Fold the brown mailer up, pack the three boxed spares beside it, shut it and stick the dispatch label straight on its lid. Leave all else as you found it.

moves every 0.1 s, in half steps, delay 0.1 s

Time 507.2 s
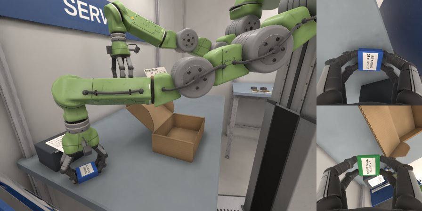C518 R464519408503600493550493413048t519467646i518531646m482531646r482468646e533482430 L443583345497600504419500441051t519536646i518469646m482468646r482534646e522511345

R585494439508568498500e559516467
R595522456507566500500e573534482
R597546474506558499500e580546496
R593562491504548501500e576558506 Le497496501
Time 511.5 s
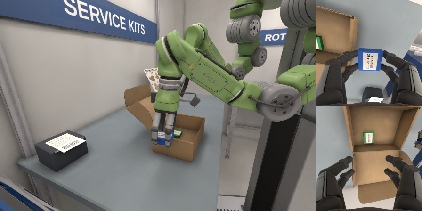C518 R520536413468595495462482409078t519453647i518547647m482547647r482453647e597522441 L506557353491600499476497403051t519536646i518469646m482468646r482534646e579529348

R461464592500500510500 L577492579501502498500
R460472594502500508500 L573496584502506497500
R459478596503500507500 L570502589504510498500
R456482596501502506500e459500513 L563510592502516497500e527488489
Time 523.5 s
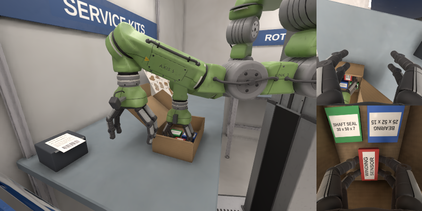C518 R519582379498600495589500455039t518472646i518527646m482527646r482472646e582534427 L481554348500600500404500528100t519558646i518442646m482442647r482558647e554513347

R501498503t500501500i500500501m500500501r500501500 L500462514516498498500
Rt500499500i500501500m500501500r500499500 L501452530524498497500
R502498501t500499500i500501500m500501500r500499500 L505464547532498495500e488474492
R502472501t500498500i500501500m500501500r500498500e500498500 L508488552536498490500e491482492
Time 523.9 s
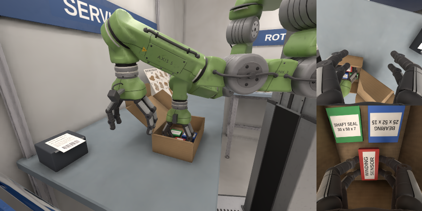C518 R519582379498600495589500455043t518470647i518529647m482529647r482470647e581534427 L480547353502599513404498527100t519558646i518442646m482442647r482558647e553510346

R502428501t500497500i500502500m500502500r500498500e493498495 L512514547533502486500e490494493
R497398501500498500500t500491500i500510500m500509500r500491500e488496492 L511522534522504489500e492502494
R489388502499496497500m500510500r500491500 L507512514511502495500
R477388506501496496500t500494500
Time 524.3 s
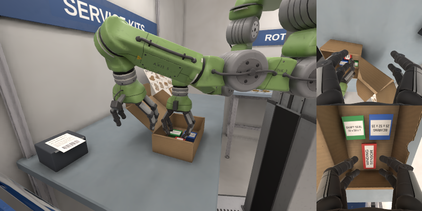C518 R519566379497600494590500456054t518464647i518534647m482534647r482465647e580533426 L482549362510594532404500528100t519558646i518442646m482442647r482558647e551508345

R465392512502494494500
R452400518501492496500m500501500 L503498502
R443406524501490498500
R436412529500490500500
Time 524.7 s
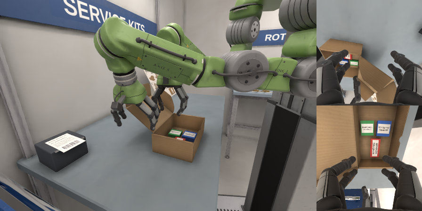C518 R510544382501600495592497460063t518461647i518539647m482539647r482461646e571514423 L482549362509594533404500528100t519558646i518442646m482442647r482558647e551508345

R430420535498492503500
R425426539498494506500
R425432543500494510500
R422438546501494513500
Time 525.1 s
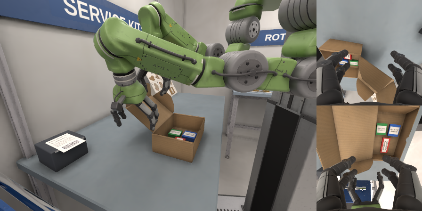C518 R494527389499600494594499466063t518461647i518539647m482539647r482461646e560497423 L482549362509594533404500528100t519558646i518442646m482442647r482558647e552508345

R422446551501494513500
R418454556502496516500
R416460559503498517500
R416466559505498518500e460464519 Le496502499
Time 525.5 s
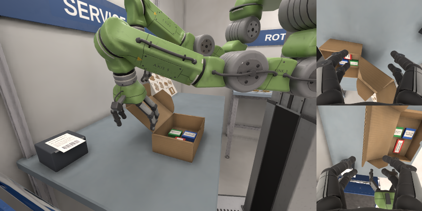C518 R475516400490599495595508470063t518461647i518539647m482539647r482460646e549488425 L482549362509594533404500528100t519558646i518442646m482442647r482558647e552508345

R415470561504498519500e460468519
R412476561505500521500e456484518
R413484564508502520500e454492517
R412486561508500520500
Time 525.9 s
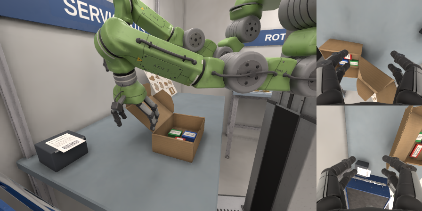C518 R456510413479598499594520471063t518461647i518539647m482539647r482460646e539482429 L482549362509594533404500528100t519558646i518442646m482442647r482558647e552508345

R412492561511500520500
R412502561512502518500
R413514560513502516500
R434516544511500512500
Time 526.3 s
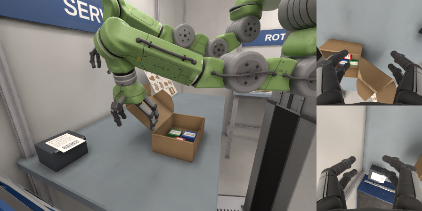C518 R436510426469595507591532473063t518461647i518539647m482539647r482460646e530477432 L482549362509594533404500528100t519558646i518442646m482442647r482558647e552508345

R469510520
R495504504
hold
hold
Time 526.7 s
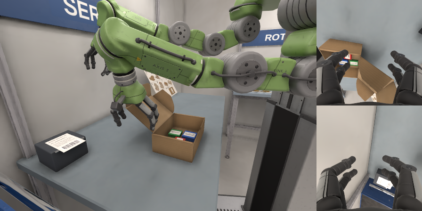C518 R429511430465593510590536474063t518461647i518539647m482539647r482460646e525474434 L482549362509594533404500528100t519558646i518442646m482442647r482558647e552508345

hold
hold
hold
R504500501
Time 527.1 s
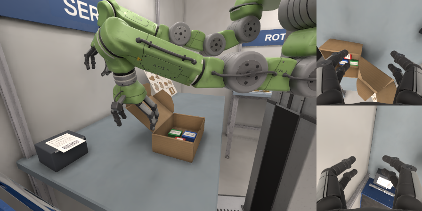C518 R429512430465593510589537474063t518461647i518539647m482539647r482460646e526475434 L482549362509594533404500528100t519558646i518442646m482442647r482558647e552508345

hold
hold
hold
hold
B496506496
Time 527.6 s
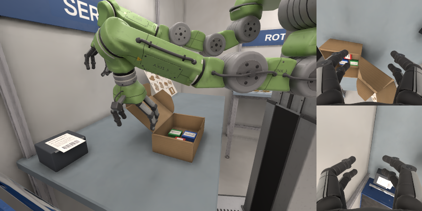C518 R429512430465593510589537474063t518461647i518539647m482539647r482460646e526475434 L482549362509594533404500528100t519558646i518442646m482442647r482558647e552508345

B489516490
B480528484
B473538479
B469546474
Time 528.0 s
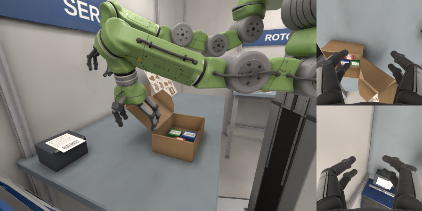C518 R433513430465593511589536472063t518461647i518539647m482539647r482460646e530475430 L484549361511594532405500531100t519558646i518442646m482442647r482558647e554508340

B466550472
B465551471
B467549472
B470545474
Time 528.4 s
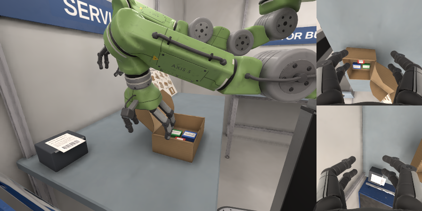C518 R450511420466593514586537465063t518461647i518539647m482539647r482460646e545475414 L495549347513594532408499538100t519558646i518442646m482442647r482558647e562508323

B475537478
B481527484
B489516491
hold
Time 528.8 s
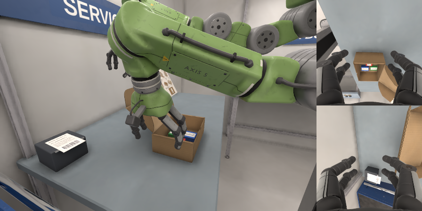C518 R460511414467593517584537459063t518461647i518539647m482539647r482460646e555475402 L500549338515594531410500544100t519558646i518442646m482442647r482558647e566508310

hold
hold
hold
hold
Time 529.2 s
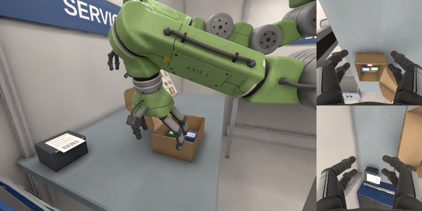C518 R461512415467593516583537459063t518461647i518539647m482539647r482460646e556475401 L500549338515594531411500545100t519558646i518442646m482442647r482558647e566508309

hold
hold
hold
hold
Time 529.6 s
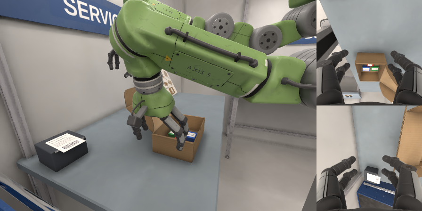C518 R461511413467593517583537459063t518461647i518539647m482539647r482460646e556475400 L501549337515594531411500545100t519558646i518442646m482442647r482558647e566508308

hold
L515516527
L530532552
L536540564
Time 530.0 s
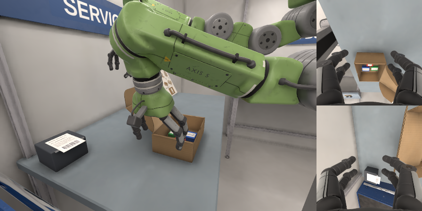C518 R461512414467593516583537459063t518461647i518539647m482539647r482460646e556475401 L502550340515594531411500545100t519558646i518442646m482442647r482558647e567510309

R507502500 L535540565
R508530503 L534540564
R509560504 L529538561
R512572501498500499500 L520532538
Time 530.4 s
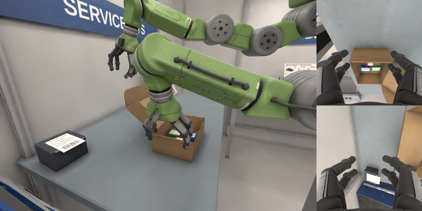C518 R461514414467593517583537459063t518461647i518539647m482539647r482460646e557477401 L509559353515594530411500545100t519558646i518442646m482442647r482558647e571519314

R519560494498500496500 L508526513
R540516481497500493500 L503524502
R562472470497500493500 L504524501
R570460465496500492500m500501500 L507522500
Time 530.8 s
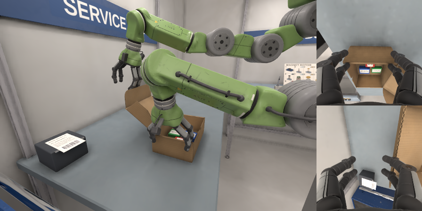C518 R466525413470594515584534458063t518461647i518539647m482539647r482460646e560487400 L510565359515594531411499545100t519558646i518442646m482441646r482557647e573523315

R569472467495500489500
R562486470495500489500
R561496471495500489500i500501500
R564500471496500488500
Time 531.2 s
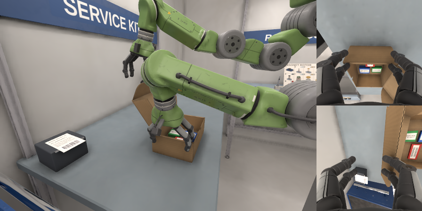C518 R480519405474596512586529458063t518461647i518539647m482539647r482460646e567490397 L511565359515594532411499545100t519558646i518442646m482442646r482558646e572523315

R565500469496500488500m500502500 L506520499m500500502
R563506468
R561514471497502493500 Lr500501500
R560518473 Lm500501502r500502501
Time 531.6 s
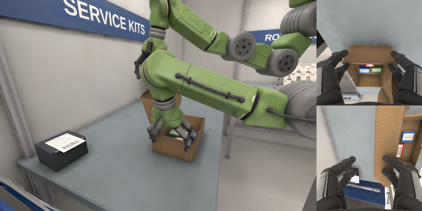C518 R494519398479597510587523457063t518461647i518539647m482539647r482460646e576492395 L510565359516593532411500545100t519558646i518442646m482441646r482557646e572523315

R561524471499500494500
R570542465497500493500
R575560464495500489500i500502500
R566570467492500480500 Lr500502500
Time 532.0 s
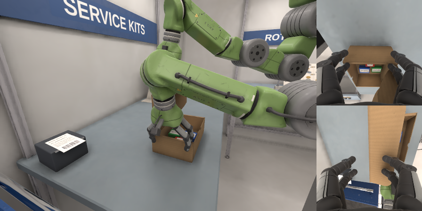C518 R507524392482598509588520457063t518461647i518539647m482539646r482460646e587498393 L510565359516593532411500545100t519558646i518442646m482442647r482558647e572523315

R551570474488500475500
R541564479489500480500
R536560483495500489500i500498500 Lm500499501
R532554485502500501500m500498500
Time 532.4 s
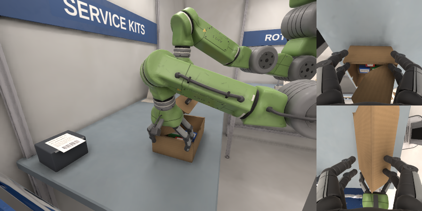C518 R520538385495600502590505456066t518461647i518543646m482543647r482460646e594504392 L510565359516593532411500545100t519558646i518442646m482442647r482558647e572523315

R528550488504500508500i500496500m500497500
R516532494m500496500
Ri500495500m500495500 Lr500502500
Ri500494500m500495500 Lm500499500r500502500
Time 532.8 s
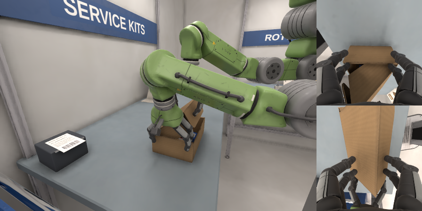C518 R526547382493600503589508456066t518461647i518543646m482543646r482460646e601512392 L511565359516593532411500545100t519558646i518442646m482442647r482558647e571523315

Rm500494500
Ri500494500
Ri500494500m500494500
Ri500494500
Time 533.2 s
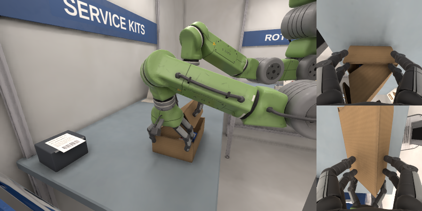C518 R526547382493600503589508456065t518461647i518541646m482541646r482460646e601512392 L511565359516593532411500545100t519558646i518442646m482442646r482558647e572523315

R498504503502500504500t500502500i500497500m500497500r500502500
R506516499509500518500t500505500i500499500m500499500r500505500e537530496 Le508508498
R516530494518502534500i500501500m500501500
R519534494522502542500t500504500r500505500
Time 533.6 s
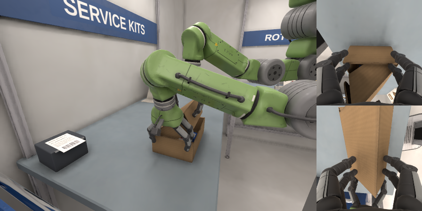C518 R526548382488599506589513456063t518463647i518541646m482541646r482462647e604515391 L510565359516593532411500545100t519558646i518442646m482442646r482558647e572523315

R516536494521500543500t500504499i500490499m500490499r500507499
R511536495519500540500t500504499i500488499m500488499r500507499 Lr500502500
R507532497518500534500 Lm500498501
R504526498516500530500i500493500
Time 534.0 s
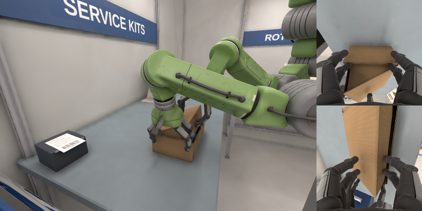C518 R530555381460590520580544460055t518468646i518539646m482539646r482469646e621529392 L511565359516593532411500545100t519558646i518442646m482443646r482559646e572523315

R504522498512500525500t500498501i500497501m500497501r500496501
R503520499509500518500 Lr500501500
R500518500507500514500i500497502m500497502
R499510502505500511500 Lm500497501
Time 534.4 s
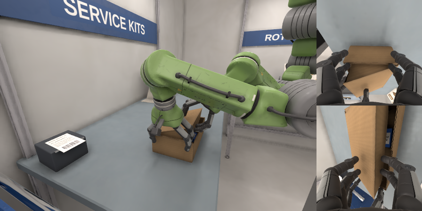C518 R531559380446579527571561465052t518467646i518535646m482535646r482469646e630536394 L511565359516594532411500545100t519558646i518442646m482443646r482559646e572523315

hold
R495504504i500497500m500497500
Ri500497500m500497500
hold
